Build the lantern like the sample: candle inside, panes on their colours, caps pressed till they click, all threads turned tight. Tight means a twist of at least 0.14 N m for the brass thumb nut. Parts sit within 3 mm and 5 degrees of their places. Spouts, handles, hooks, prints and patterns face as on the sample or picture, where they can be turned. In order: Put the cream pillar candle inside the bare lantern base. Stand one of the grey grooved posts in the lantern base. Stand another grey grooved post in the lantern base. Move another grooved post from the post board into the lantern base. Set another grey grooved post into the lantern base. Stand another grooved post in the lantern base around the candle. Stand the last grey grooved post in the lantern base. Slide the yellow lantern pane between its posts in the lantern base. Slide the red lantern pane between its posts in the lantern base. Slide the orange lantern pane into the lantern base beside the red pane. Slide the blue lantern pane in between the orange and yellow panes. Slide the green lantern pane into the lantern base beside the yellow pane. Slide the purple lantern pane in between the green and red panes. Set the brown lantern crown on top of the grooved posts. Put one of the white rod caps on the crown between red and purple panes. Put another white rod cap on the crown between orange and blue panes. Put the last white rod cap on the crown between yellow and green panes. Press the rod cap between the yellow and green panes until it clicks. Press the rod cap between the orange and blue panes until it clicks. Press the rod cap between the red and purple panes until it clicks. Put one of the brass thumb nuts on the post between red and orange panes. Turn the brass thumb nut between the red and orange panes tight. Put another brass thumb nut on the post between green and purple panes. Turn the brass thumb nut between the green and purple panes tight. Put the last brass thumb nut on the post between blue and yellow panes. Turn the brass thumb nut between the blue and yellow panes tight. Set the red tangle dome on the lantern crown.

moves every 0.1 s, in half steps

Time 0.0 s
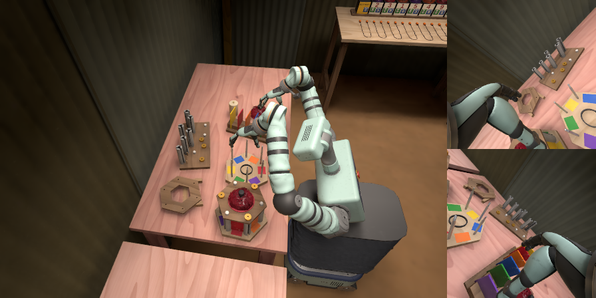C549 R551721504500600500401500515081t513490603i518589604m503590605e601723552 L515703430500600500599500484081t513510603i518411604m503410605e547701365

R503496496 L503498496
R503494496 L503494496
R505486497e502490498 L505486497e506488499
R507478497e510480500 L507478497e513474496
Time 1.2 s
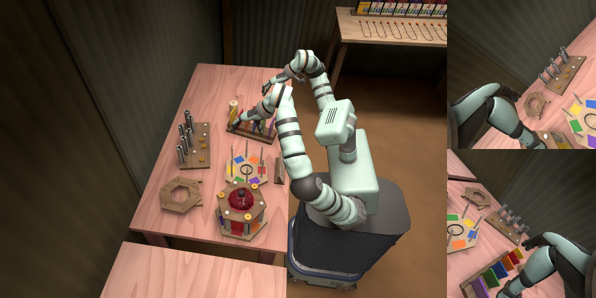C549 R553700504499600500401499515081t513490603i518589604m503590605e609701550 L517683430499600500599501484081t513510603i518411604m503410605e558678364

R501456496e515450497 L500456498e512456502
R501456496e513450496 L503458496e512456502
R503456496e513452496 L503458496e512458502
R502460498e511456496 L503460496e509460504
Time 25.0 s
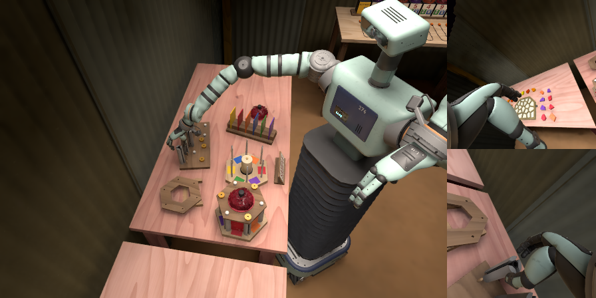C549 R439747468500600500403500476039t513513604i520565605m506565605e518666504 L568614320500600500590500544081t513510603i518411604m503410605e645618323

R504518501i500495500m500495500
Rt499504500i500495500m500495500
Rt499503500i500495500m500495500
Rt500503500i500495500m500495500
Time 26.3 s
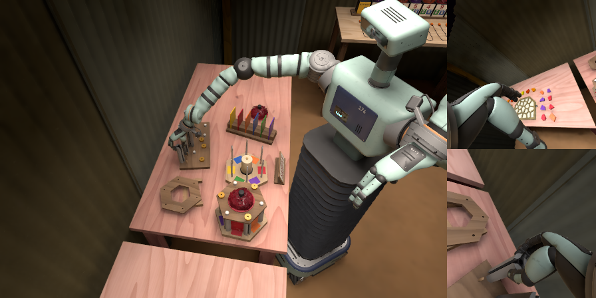C549 R439748468500600500403500476023t513520604i520556605m505556605e518666505 L568614320500600500590500544081t513510603i518411604m503410605e645618323

R504448501500494500500
R512440500500484500500
R523434498500472500500
R535434498500466500500
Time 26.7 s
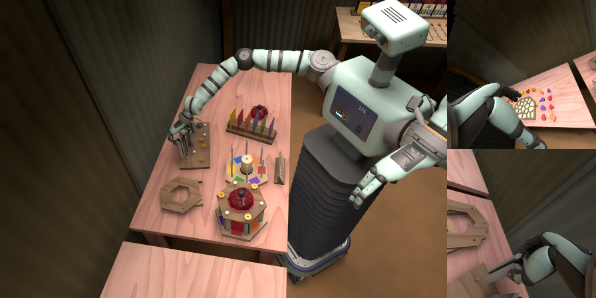C549 R441736468499600500406500465023t513520604i520556605m505556605e519658512 L568614320500600500590500544081t513510603i518411604m503410605e645618323

R549434499498464500500e519458552
R562440497498462498500
R572446495500462498500
R578452495500462500500
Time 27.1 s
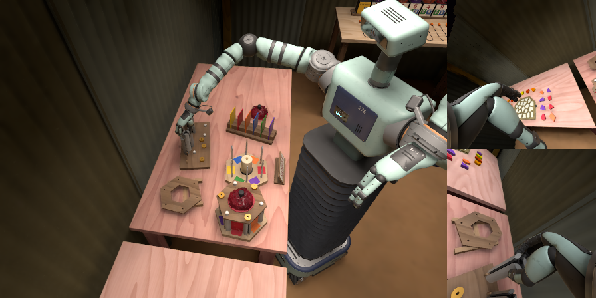C549 R453723467499600500419499441023t513520604i520556605m505556605e524650524 L568614320500600500590500544081t513510603i518411604m503410605e645618323

R585456494500460500500
R589460494500460498500
R591462495498462498500
R589466494498462498500
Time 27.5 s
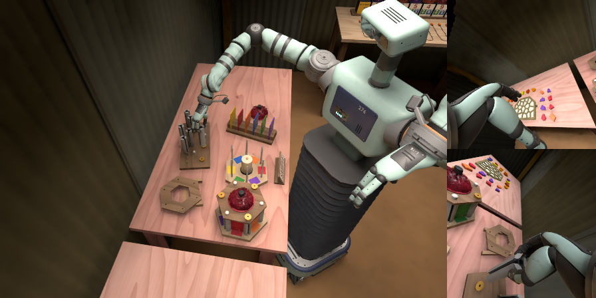C549 R469716466499600500437499422023t513520604i520556605m505556605e532645536 L568614320500600500590500544081t513510603i518411604m503410605e645618323

R587468494500462498500
R585472494500460498500
R581476493500460498500
R574484494500462498500
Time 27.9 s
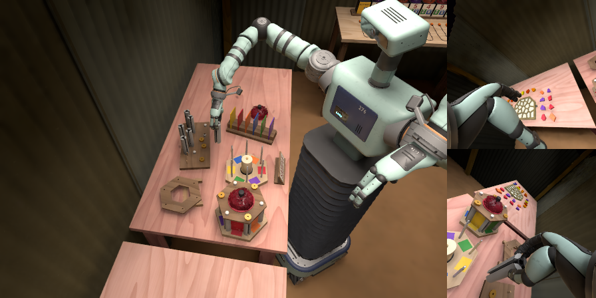C549 R487710465499600500462499408023t513520604i520556605m505556605e538643543 L568614320500600500590500544081t513510603i518411604m503410605e645618323

R568494495498462498500
R558508497498464498500
R543520498500468498500
R525522499500478498500e493504495
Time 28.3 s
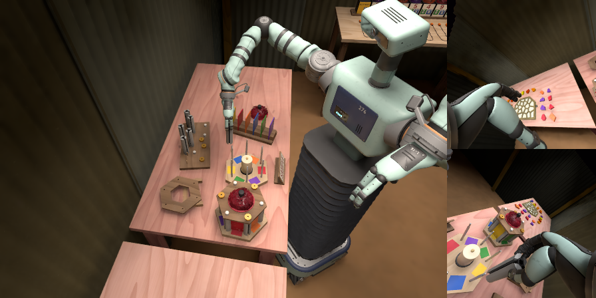C549 R501711464499600500491499400023t513520604i520556605m505556605e540644545 L569614320500600500590500544081t513510603i518411604m503410605e645618323

R510520500500488498500
R504510501
hold
hold
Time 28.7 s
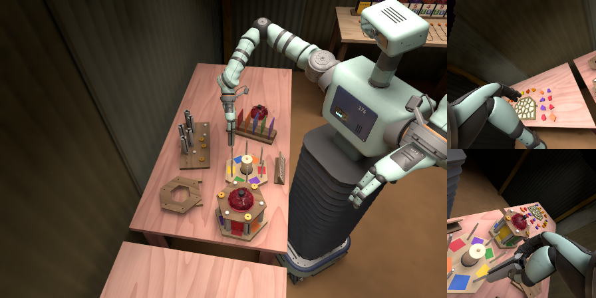C549 R502714464500600500496500400023t513520604i520556605m505556605e539644544 L568614320500600500590500544081t513510603i518411604m503410605e645618323

hold
R504500501498506498500
R504502501496510497500
hold
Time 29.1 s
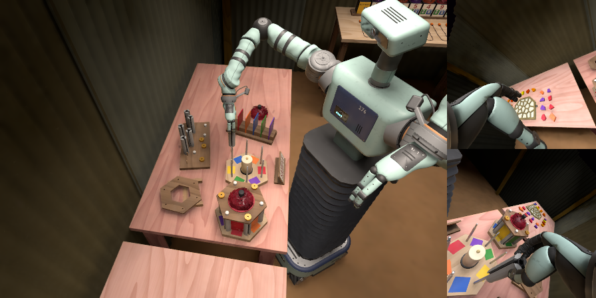C549 R503714464501600498492499400023t513520604i520556605m505556605e539644544 L568614320500600500590500544081t513510603i518411604m503410605e645618323

R502500502
R502504500
R502506500
R502506500
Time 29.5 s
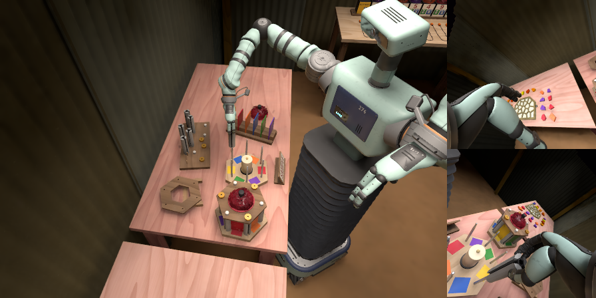C549 R503715464501600498492498400023t513520604i520556605m505556605e539645544 L568614320500600500590500544081t513510603i518411604m503410605e645618323

R504506501
R504506501
R502506500t500517495i498490497m501491497
hold
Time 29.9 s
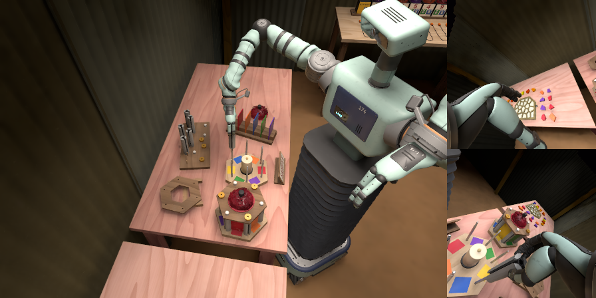C549 R503718464501600498492498400023t512520604i520556605m505556605e538646544 L568614320500600500590500544081t513510603i518411604m503410605e645618323

hold
hold
R504510501500502500500
R502528500
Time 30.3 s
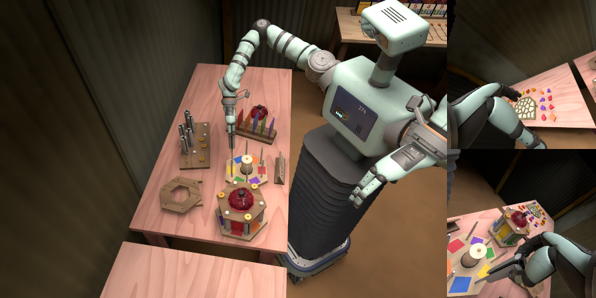C549 R503719464501600498491498400023t511520604i520555605m506557605e538646544 L568614320500600500590500544081t513510603i518411604m503410605e645618323

R502546500500502502500
R502564500t503517496i498491497m499491497
R502584500
R502594502
